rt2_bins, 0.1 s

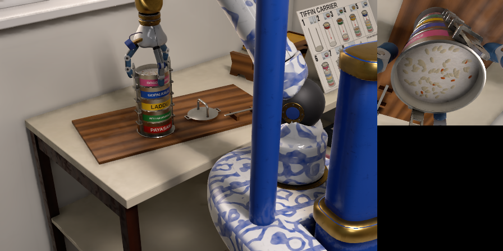R 529 169 1031, 5 0 -100, 100 7 5, 104, tips 0 -60 147, 52 30 147, -52 30 147. Camera -723 571 1531, 82 -34 -46, -39 -92 -3

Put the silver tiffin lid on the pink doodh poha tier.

0 128 128 136 128 128 128 68 128 128 128 128 128 128 128 128 128
